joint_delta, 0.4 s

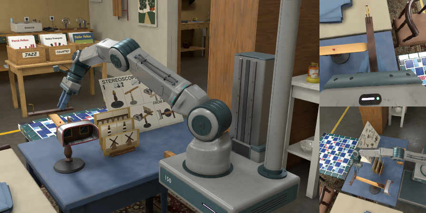R joints 68 58 -25 52 52 71 85, 306 -681 194, 47 -7 -88, -5 -100 5, 23. Torso joints 529. Base. Camera 761 742 644, -54 -78 -30, -82 57 0

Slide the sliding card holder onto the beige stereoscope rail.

R470438503629501452460478 B500500500
